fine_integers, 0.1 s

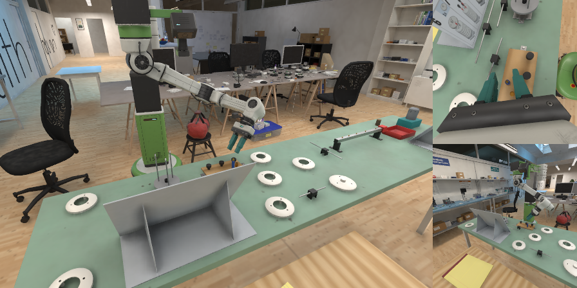R 654 373 125, 32 -56 -77, -87 -50 0, 34. Base. Camera 1509 46 616, -86 24 -45, 27 96 0
65378,37308,12524,23068,-13342,8379,3383,0,0,0

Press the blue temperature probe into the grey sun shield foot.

65483,37285,9988,23062,-13338,8377,3383,-6,-3,0
